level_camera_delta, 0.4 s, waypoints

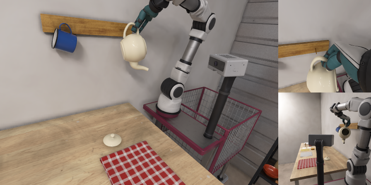R -22 21 802, -51 86 1, -5 -5 100, 0, tips 14 43 122, 21 50 125, 5 49 123, -13 57 120. Camera 514, 4 41 91, 99 -11 0

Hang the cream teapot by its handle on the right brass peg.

R490498514499498502500t508527487i498477488m500492495r501496498
